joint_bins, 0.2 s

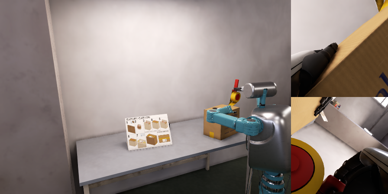R joints 57 48 36 91 89 -87 -107, 535 -520 1205, 99 -10 -9, 12 98 15, 16, tips 19 28 124, 23 59 126, 6 60 124. L joints 104 -3 -92 91 28 -61 85, 548 -202 976, 35 -32 -88, -78 42 -46, 29, tips 56 -104 74, 27 -143 98, 4 -153 102. Torso joints 207. Base. Camera -365 1573 1607, 73 -65 -21, -67 -74 -5

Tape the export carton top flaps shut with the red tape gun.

134 135 111 137 124 126 126 3 127 128 128 128 128 128 128 128 128 128 128 128 128 128 128 128 37 128 128 128 129 125 123 128 128 128 128 128 128 128
